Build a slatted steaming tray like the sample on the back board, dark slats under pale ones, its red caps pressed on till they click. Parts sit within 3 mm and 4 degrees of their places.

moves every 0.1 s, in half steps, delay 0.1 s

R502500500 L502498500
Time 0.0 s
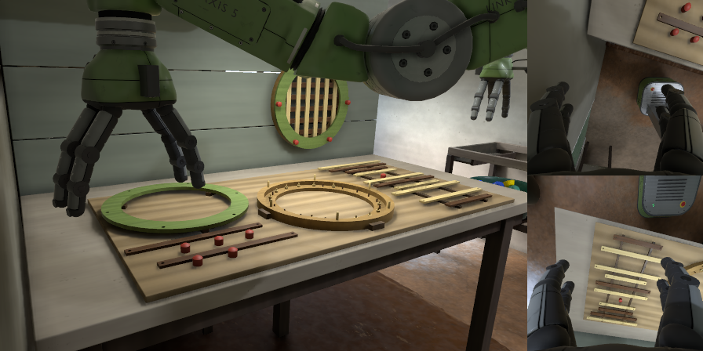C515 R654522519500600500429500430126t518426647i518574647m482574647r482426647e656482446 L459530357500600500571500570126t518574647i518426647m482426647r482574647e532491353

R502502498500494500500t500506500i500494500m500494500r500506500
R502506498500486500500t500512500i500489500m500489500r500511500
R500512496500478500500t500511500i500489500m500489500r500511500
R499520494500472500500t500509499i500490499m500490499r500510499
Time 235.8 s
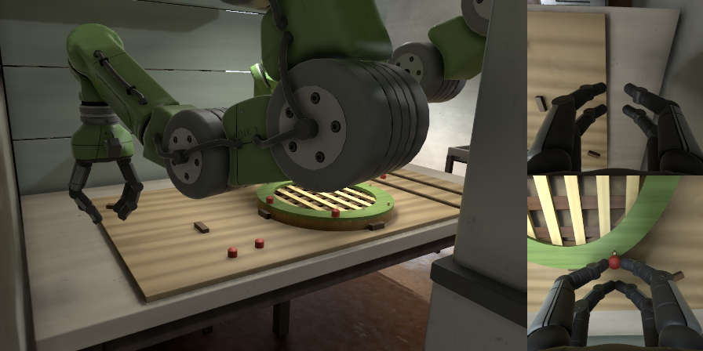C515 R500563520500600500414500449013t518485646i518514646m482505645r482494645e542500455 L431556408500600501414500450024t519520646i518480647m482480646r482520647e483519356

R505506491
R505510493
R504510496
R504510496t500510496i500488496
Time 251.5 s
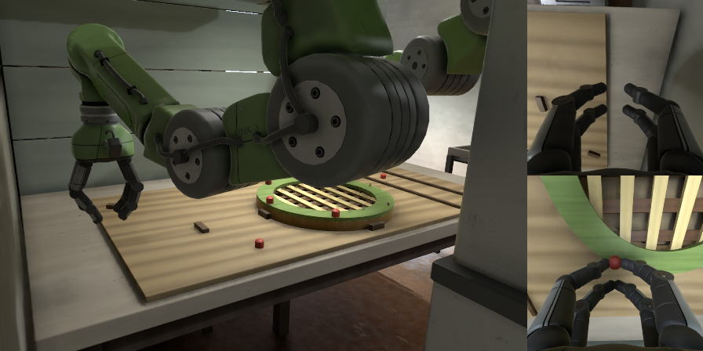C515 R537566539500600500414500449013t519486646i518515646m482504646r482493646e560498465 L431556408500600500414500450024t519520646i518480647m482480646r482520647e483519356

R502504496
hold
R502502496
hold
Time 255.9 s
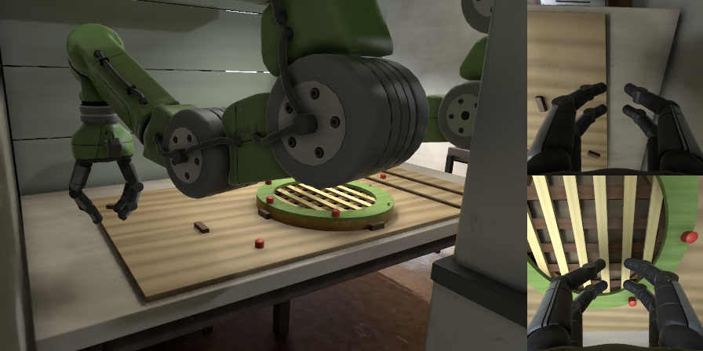C515 R522561496499600501414500449025t518480647i518521647m482520647r482480647e560518433 L431556408500600500414500450024t519520646i518480647m482480646r482520647e483519356

R453500391
R453500393
R453500393
R453502393
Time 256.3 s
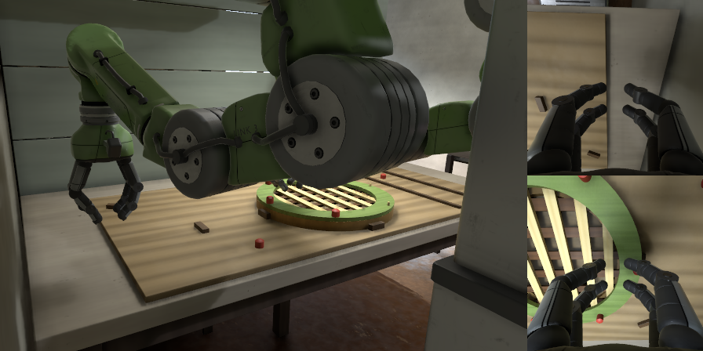C515 R512561474500600501414500449025t518480647i518521647m482520647r482480647e560522419 L431556408500600500414500450024t519520646i518480647m482480646r482520647e483519357

R453502391
R453500391
R453500391
R453500395
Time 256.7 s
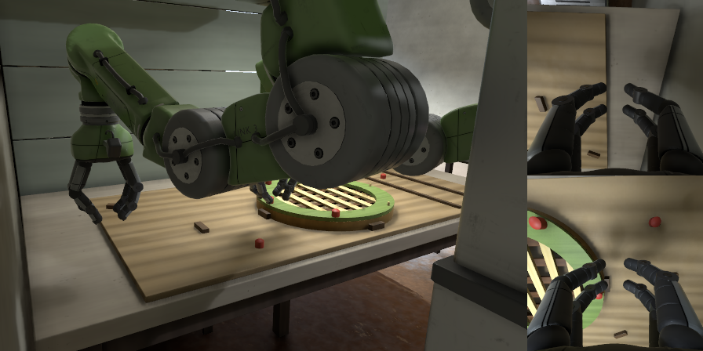C515 R502561451500600501414500450025t518480647i518521647m482520647r482480647e561524408 L431556408500600500414500450024t519520646i518480647m482480646r482520647e483519357

R461502408
R469508427
R483524456
R494538483
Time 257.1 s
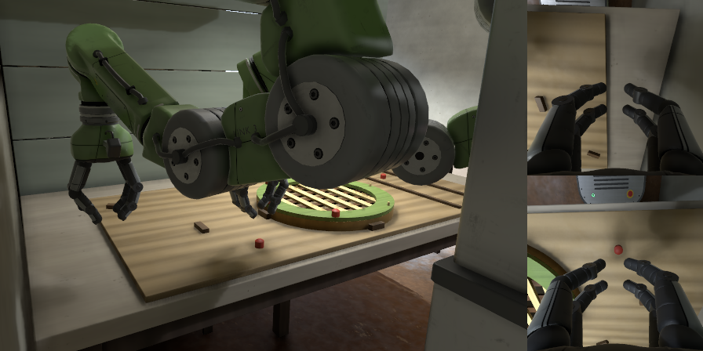C515 R495563433500600501414500449025t518480647i518521647m482520647r482480647e560526402 L431556408500600501414500450024t519520646i518480647m482480646r482520647e483519357

R500540496
R502534500
R502518500
hold
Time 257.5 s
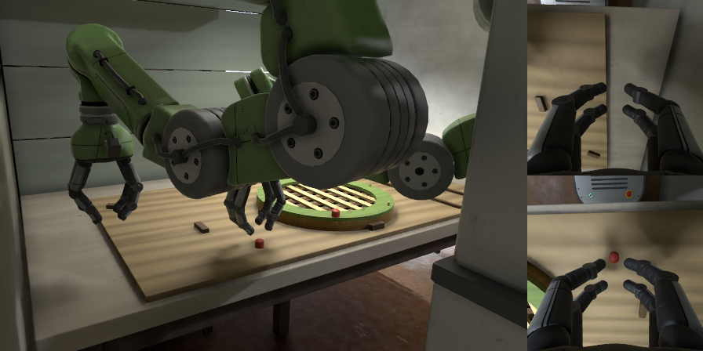C515 R494571432500600500414500449025t518480647i518521647m482520647r482480647e561532402 L431556408500600501414500450024t519520646i518480647m482480646r482520647e483519357

hold
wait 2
R502500502
hold
hold
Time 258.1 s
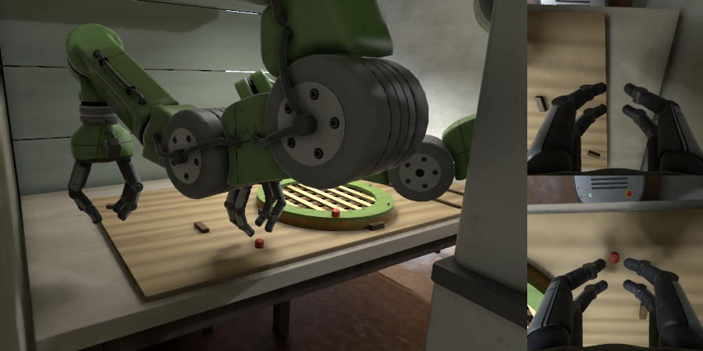C515 R494571432500600500414500449025t518480647i518521647m482520647r482480647e561533402 L431556408500600501414500450024t519520646i518480647m482480646r482520647e483519357

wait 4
R504512500
R504526502e504508498
R502526502e502506498
R502520500e502506500
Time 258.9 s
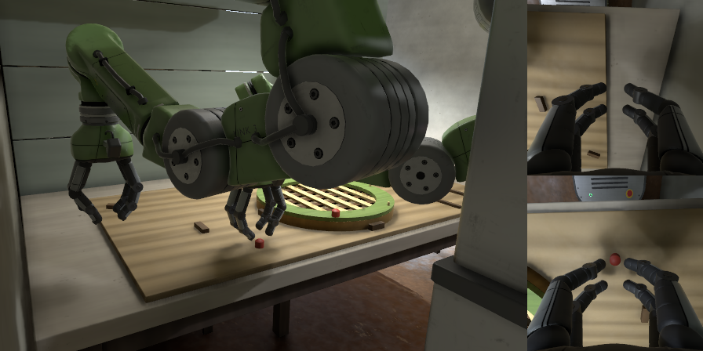C515 R494574433500600500414500449025t518480647i518521647m482520647r482480647e561534402 L431556408500600501414500450024t519520646i518480647m482480646r482520647e483519357

R502512498
R502506498
hold
hold
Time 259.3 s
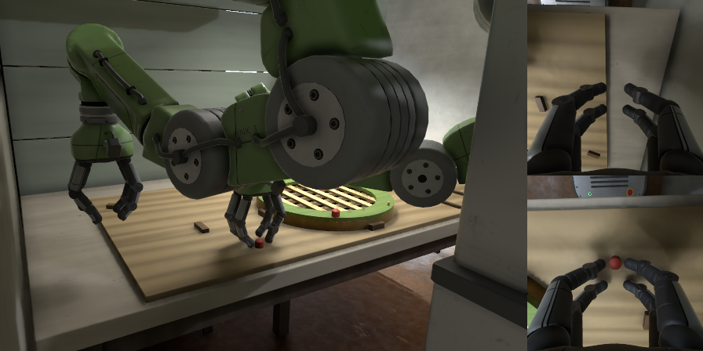C515 R494577433500600500414500450025t518480647i518521647m482520647r482480647e562535401 L431556408500600501414500450024t519520646i518480647m482480646r482520647e483519357

hold
Rt500505500i500494500m500495500r500505500
hold
Rt500505500i500494500m500495500r500505500
Rt500505500i500494500m500495500r500505500
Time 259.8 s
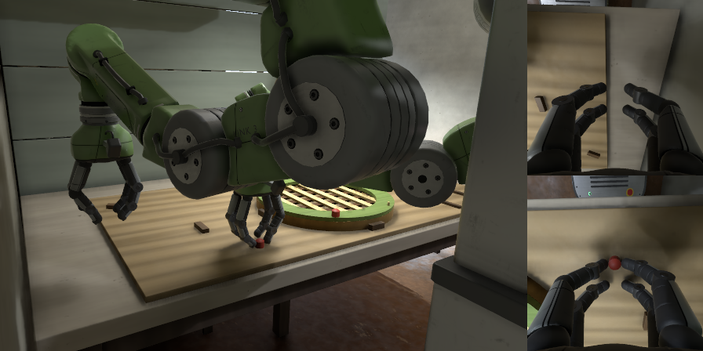C515 R494577433500600500414500449017t518484647i518516647m482516647r482484647e562535401 L431556408500600501414500450024t519520646i518480647m482480646r482520647e483519357

Rt500501500i500499499m500495500r500505500
R502500500m500495500r500505500
Rm500495500r500505500
Rm500495500r500505500
